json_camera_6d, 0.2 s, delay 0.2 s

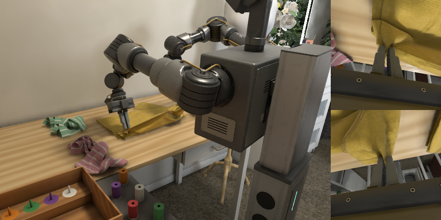R 81 -37 1358, 23 97 3, 79 -20 58, 4. L -174 72 1241, 25 97 0, 80 -21 57, 6. Base. Camera 1392, 4 -92 -39
{"right": {"position": [0.081, -0.037, 1.358], "rotation": [-0.568, 0.111, 0.815, 0.791, -0.200, 0.578], "gripper": 0.004}, "left": {"position": [-0.174, 0.072, 1.241], "rotation": [-0.551, 0.141, 0.823, 0.795, -0.211, 0.568], "gripper": 0.006}, "base": [0.000, 0.000, 0.000]}

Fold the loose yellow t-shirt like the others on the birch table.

{"right": {"position": [0.097, -0.027, 1.347], "rotation": [-0.568, 0.099, 0.817, 0.791, -0.207, 0.576], "gripper": 0.002}, "left": {"position": [-0.175, 0.072, 1.240], "rotation": [-0.551, 0.141, 0.823, 0.795, -0.209, 0.569], "gripper": 0.007}, "base": [0.000, 0.000, 0.000]}
